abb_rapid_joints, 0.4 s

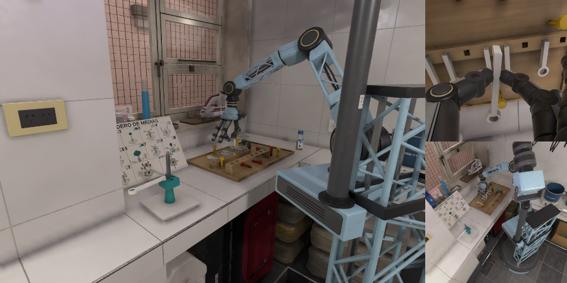R joints 19 43 45 92 -28 61 -74, 743 150 140, -8 6 -100, -29 95 8, 4, tips 0 -15 175, 30 100 175, 0 13 177, -30 100 175. Torso joints 501. Base. Camera -502 727 503, 90 -34 -27, -35 -94 1
MoveAbsJ [19.0,43.1,44.9,91.9,-28.0,61.2,-74.3], vmax, fine, tool0;
g_MoveTo 4.5;
Set_thumb [0.0,-14.9,175.0];
Set_index [30.3,99.9,174.6];
Set_middle [0.0,12.9,177.1];
Set_ring [-30.3,100.0,174.5];
Set_torso [501.2];
Set_base [0.0,0.0,0.0];

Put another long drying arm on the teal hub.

MoveAbsJ [11.0,34.0,41.8,102.6,-22.8,53.7,-48.2], vmax, fine, tool0;
g_MoveTo 0.0;
Set_thumb [0.0,3.7,166.7];
Set_index [30.3,99.6,174.8];
Set_middle [0.0,-15.7,162.3];
Set_ring [-30.3,99.6,174.7];
